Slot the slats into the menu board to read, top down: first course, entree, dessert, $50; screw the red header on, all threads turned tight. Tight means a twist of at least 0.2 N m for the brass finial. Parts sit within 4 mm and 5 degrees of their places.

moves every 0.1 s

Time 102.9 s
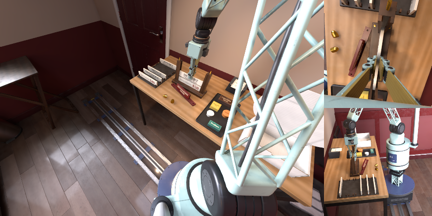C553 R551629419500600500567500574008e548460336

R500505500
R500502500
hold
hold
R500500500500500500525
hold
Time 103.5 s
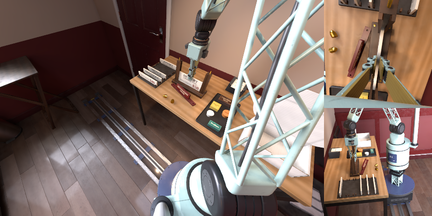C553 R551630419500600500567500574008e548461337

hold
hold
hold
hold
R500499500
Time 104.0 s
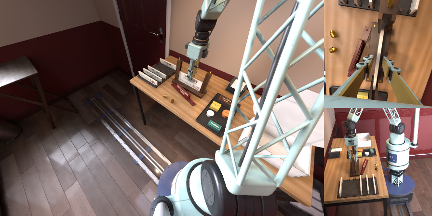C553 R551630419500600500567500574034e548461337

R500491500
R500480500
R500469499
R500462500
R500453500
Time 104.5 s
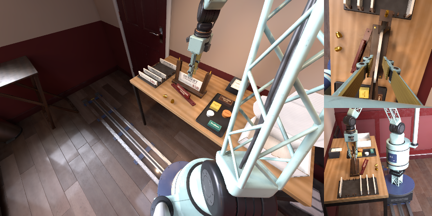C553 R551618419500600501567499574034e548456329

R499445502
R494444511
R487451524
R479472539
R473492550
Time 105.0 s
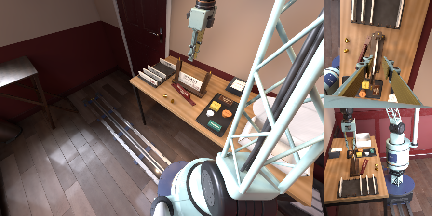C553 R546593428500600501567499574034e545453324

R470506557
R470510557
R470511556
R470512556
R469512556
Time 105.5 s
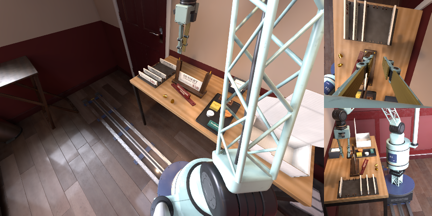C553 R531596457501600498567501574034e538469349

R470512556
R470513556
R471517555
R474529549
R478542540
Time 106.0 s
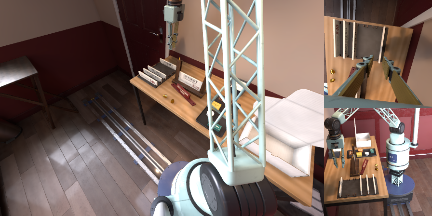C553 R516604484501600498567501574034e530492373

R487555525
R493560512
R498557504
R499549501
R500539500
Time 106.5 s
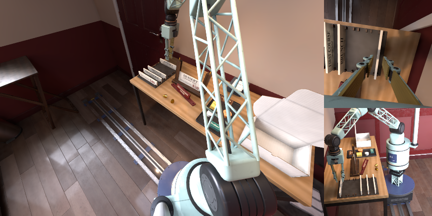C553 R512632491501600499567501574034e527506383

R500531500
R499526500
R499522500
R500512500
hold
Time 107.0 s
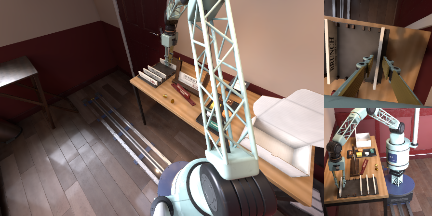C553 R512645491500600500567500574034e527510386

hold
hold
R500501500500499500466
hold
R500500500500500500500
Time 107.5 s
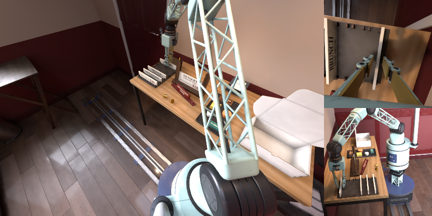C553 R512645492500600500567500575032e527510386

hold
hold
hold
R500499500
R500492500
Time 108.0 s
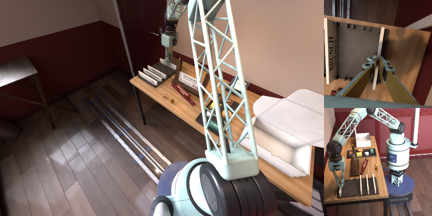C553 R512645491500600500567500574008e527509386

R500482500
R500471500
R500462500
R500452498
R502445495
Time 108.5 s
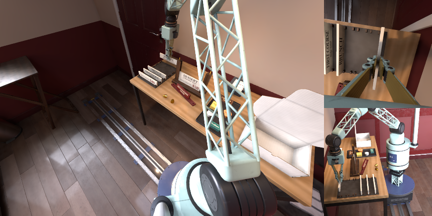C553 R512628491500600501567499574008e527503381

R510448481500500501500
R519458466
R526468453
R528473449499500501500
R529477448
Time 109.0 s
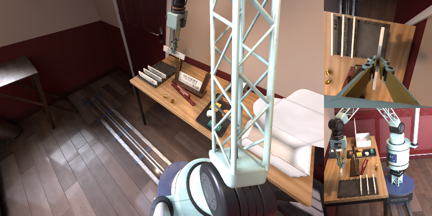C553 R522607473498600503567499574008e534479361

R528477448498500500500
R529477448498500500500
R529476447
R529476448498500500500
R528477448
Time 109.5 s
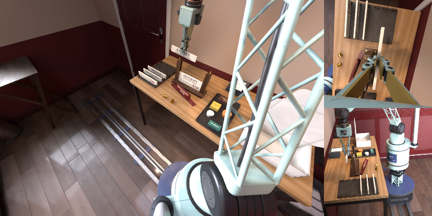C553 R537595445497600505567499574008e543460335

R528477448498500500500
R528478448
R525486454
R521497463497500500500
R513512479
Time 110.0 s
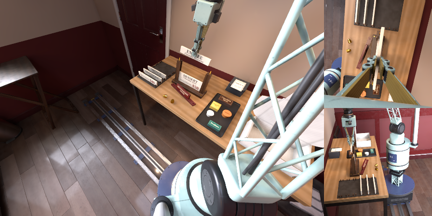C553 R550587420496600505567499574008e548448311

R505522493
R500525501
R499521501
R500511500501500500500
hold
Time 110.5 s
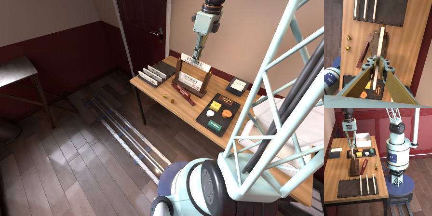C553 R551597419496600502567501574008e549450316

hold
hold
R499502500
R499505500
R500506500
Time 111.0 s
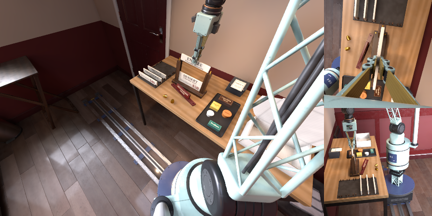C553 R551597419496600503567500574008e549450316

R501505499
R501504498500500499500
R501504499499500498500
R500505500498500498500
R500507501498500497500
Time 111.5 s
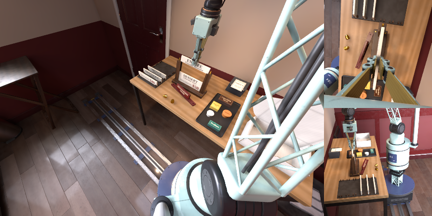C553 R551600418498600502567500574008e548451318

R499513500498500498500
R499518500
R500526501500500500500
R500532500
R500532501
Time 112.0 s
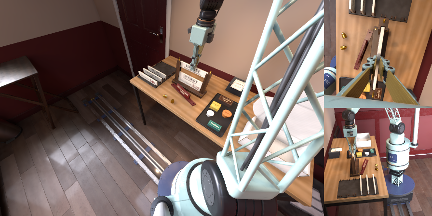C553 R551611419500600499567500574008e548454326

R500526500
R500517500
R500512500
hold
hold
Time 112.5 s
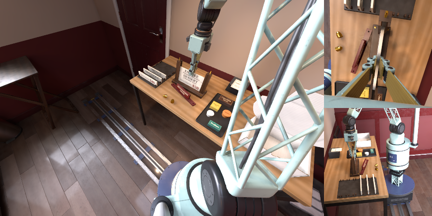C553 R551620419500600500567500574009e548457330

R500500500
hold
R500500500500500500525
hold
hold
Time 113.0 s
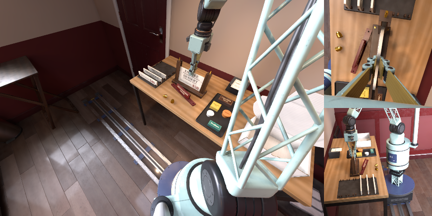C553 R551620419500600500567500574011e548457330

hold
hold
hold
R500498500
R500490500
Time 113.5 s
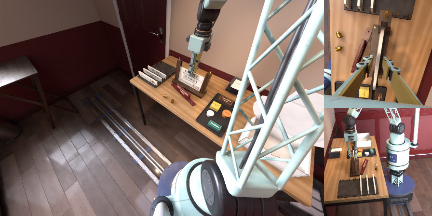C553 R551620419500600500567500574034e548457330

R500479500
R500468500
R498461501
R489456505
R477456510
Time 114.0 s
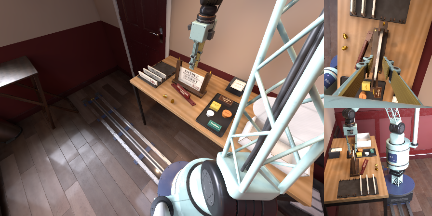C553 R549603419500600501567499574034e547452321

R459472517
R446490522
R438502525
R438502525
R438502525
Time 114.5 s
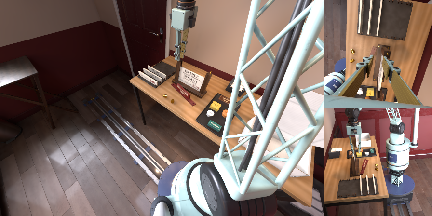C553 R522595430502600500567499574034e535455327

R439502525
R438502525
R439503525
R439508525
R442516523
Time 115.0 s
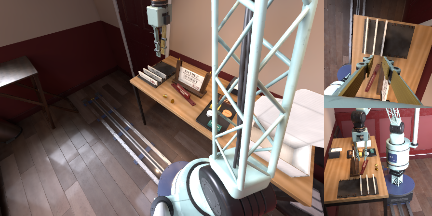C553 R491596443502600499567500574034e519465340

R452532519
R464548515
R480560509
R491564503
R499560500
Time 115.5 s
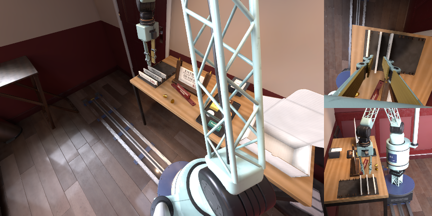C553 R475620450502600499567500574034e508478354

R500552500
R500542500
R500533500
R500526500
R501521500
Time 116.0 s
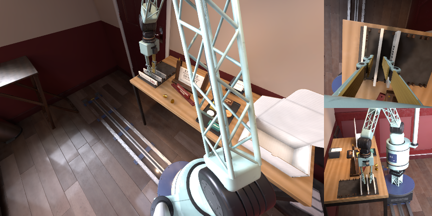C553 R475641450500600499567500574034e506486361

R501513499
R500505500
hold
hold
R500500500500500500466
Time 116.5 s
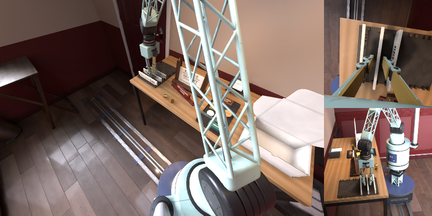C553 R475645450500600500567500574034e506487362

hold
hold
hold
hold
hold
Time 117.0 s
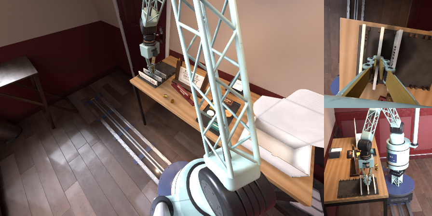C553 R475645450500600500567500574009e506487362

R500499500
R500492500
R500483500
R500471500
R500463500
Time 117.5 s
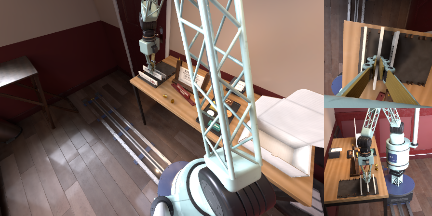C553 R475636450500600500567500574008e507484359

R501451499
R505445498
R520448492500500501500
R537458486
R549468481
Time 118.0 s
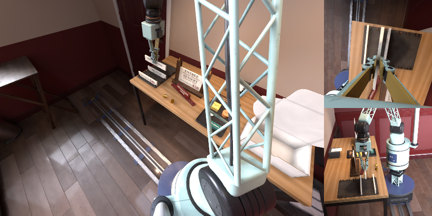C553 R485611446498600502567500574008e515471347

R553474479499500500500
R555478477499500499500
R556478477499500499500
R556477477499500499500
R556477478499500499500
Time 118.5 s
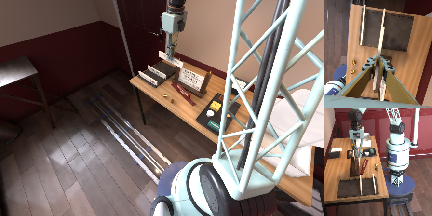C553 R514599434497600503567500574008e531458331

R555477478499500499500
R556477478499500499500
R556477477499500499500
R555479478
R549487480
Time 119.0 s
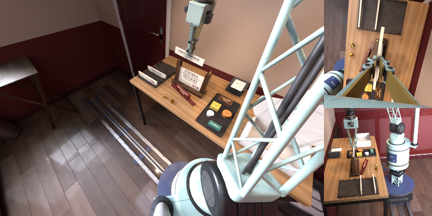C553 R542587422495600504567500574008e545449315

R540498484499500498500
R523512491
R508522497
R500525501
R500520500500500499500
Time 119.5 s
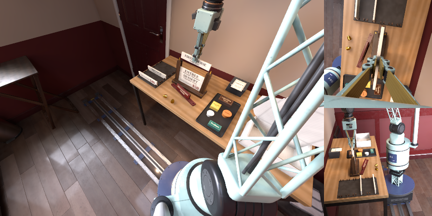C553 R551595419497600503567500574008e548449315

R500511500
hold
hold
hold
R500502499
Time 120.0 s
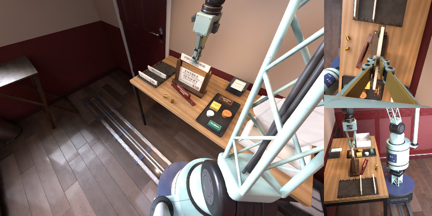C553 R551597419497600503567500574008e548450316

R500504499
R501505499500500501500
R501505499
R501505499499500500500
R500505499499500498500
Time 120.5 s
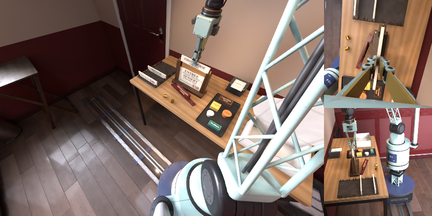C553 R551599418496600503567501574008e549450317

R500505500499500498500
R500507500499500498500
R500511501498500498500
R499514501
R499517501
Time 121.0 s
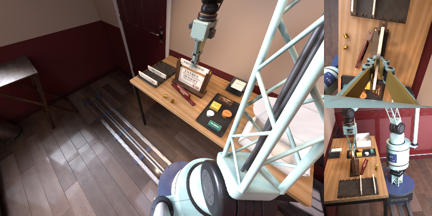C553 R551605418500600500567500574008e548452321

R500516500
R500513500
R500508500500500500500
R500504500
hold
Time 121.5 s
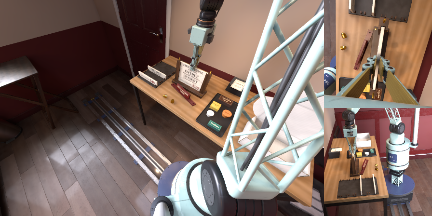C553 R551610418500600500567500574008e548454325

hold
R500500500
hold
hold
hold
R500500500500500500533
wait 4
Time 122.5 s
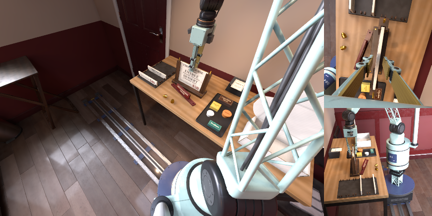C553 R551610418500600500567500574042e548454324

hold
R500497500
R500489500
R500479500
R500469500500502500500
